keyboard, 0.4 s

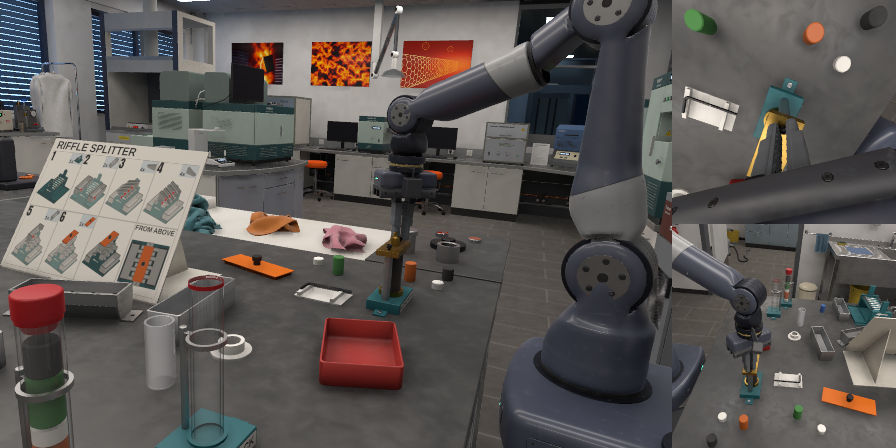R 136 211 881, 0 100 0, 97 0 26, 8. Base. Camera 341, 1 22 98, 100 -5 0

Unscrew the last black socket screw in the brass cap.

> q51 x8
